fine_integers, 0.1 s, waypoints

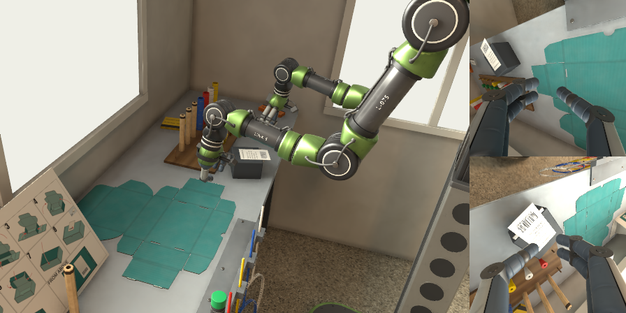R 574 -179 177, 12 52 -85, -4 86 52, 26, tips 0 -22 145, 12 21 146, -12 21 146. L 575 188 177, 12 -49 -86, 6 87 -49, 26, tips 0 22 145, 12 -21 147, -12 -21 147. Base. Camera 16 1203 920, 38 -78 -51, -87 -48 9
57397,-17926,17672,-160,29014,8125,2579,0,-2231,14537,1152,2059,14643,-1151,2059,14643,57459,18756,17744,470,29054,-7695,2609,0,2187,14539,1151,-2132,14676,-1151,-2132,14676,0,0,0

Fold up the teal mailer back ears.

57452,-17975,17656,-197,29021,8159,2637,0,-2257,14544,1151,2095,14653,-1151,2095,14653,57504,18752,17694,474,29056,-7712,2613,0,2277,14570,1152,-2132,14615,-1152,-2132,14615,2163,1665,245
